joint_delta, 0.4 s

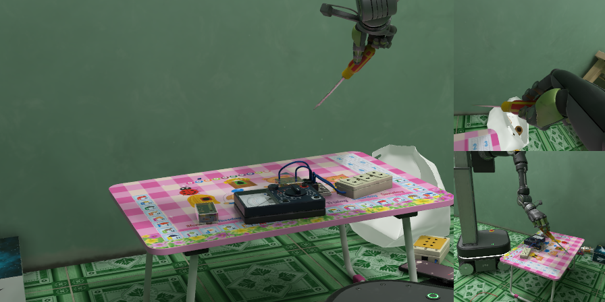R joints 99 46 -21 80 16 39 30, 343 -627 538, 32 -30 -90, 9 -94 34, 14, tips 17 37 112, 25 64 113, 1 69 115, -12 46 59, -26 43 54. Torso joints 567. Camera -175 918 766, 47 -85 -26, -88 -47 -5

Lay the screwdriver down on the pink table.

R412674632428048616817487t506532481i498486496m504478490r500500501l500500500
